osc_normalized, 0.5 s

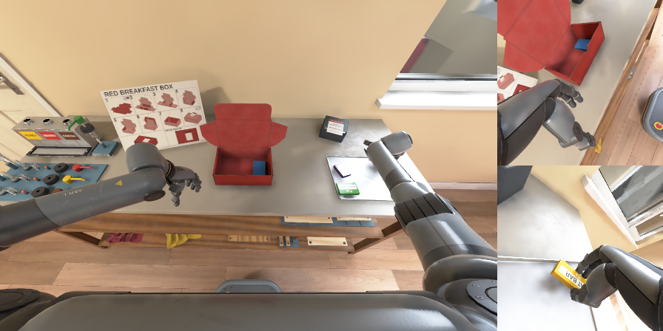R 635 -627 41, -11 -19 -98, 71 -70 5, 29, tips 17 26 123, 26 71 125, 6 73 124, -14 66 120. L 419 215 128, -26 16 -95, -83 47 31, 69, tips 17 -4 124, 27 -90 125, 6 -90 125, -16 -90 121. Base. Head 0 52. Camera 126 0 668, 62 0 -79, 0 -100 0

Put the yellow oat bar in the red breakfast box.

[0.000, 0.002, 0.143, 0.000, 0.000, 0.000, 0.69, 0.000, 0.000, 0.000, 0.000, 0.000, 0.000, 0.000, 0.000, 0.000, 0.000, 0.000, 0.000, 0.000, 0.000, 0.000, 0.000, 0.000, 0.000, -0.44, 0.000, 0.000, 0.000, 0.000, 0.000, 0.000, 0.000, 0.000, 0.000, 0.000, 0.000, 0.000, 0.000, 0.000, 0.000, 0.000, 0.000]
